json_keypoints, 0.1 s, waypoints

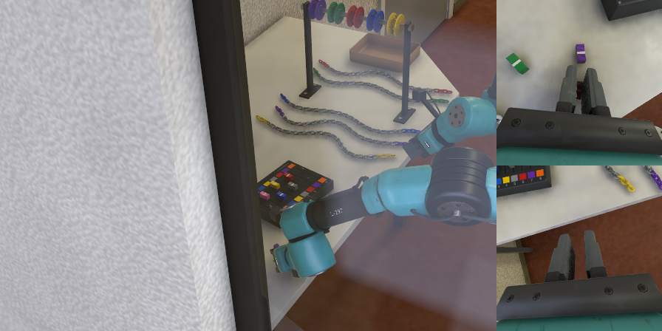R 625 -123 161, 66 -24 -71, -34 -94 0, 17. L 850 169 24, 53 -57 -63, -73 -68 0, 11. Camera 343 1429 1261, 34 -74 -58, -93 -36 -8
{"right": {"points": [545.7, -94.2, 246.6, 631.4, -106.1, 161.4, 619.0, -140.4, 161.5]}, "left": {"points": [786.8, 237.7, 100.1, 838.7, 159.0, 24.3, 861.1, 179.7, 24.3]}}

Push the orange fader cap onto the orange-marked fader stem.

{"right": {"points": [546.3, -94.0, 246.5, 631.9, -105.9, 161.3, 619.5, -140.2, 161.5]}, "left": {"points": [787.3, 231.3, 113.9, 842.6, 156.0, 37.9, 857.4, 169.5, 37.9]}}
